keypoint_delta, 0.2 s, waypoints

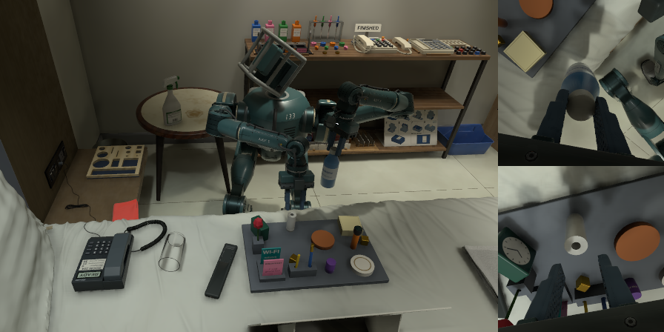R 188 836 933, 3 96 -27, 99 1 12, 39. L 323 693 1070, -8 100 -5, -57 0 82, 29. Base. Camera 1547, 2 59 81, 100 -4 0

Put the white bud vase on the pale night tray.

R498502501501501500501500500 L500499500503501495496501504 B500500500
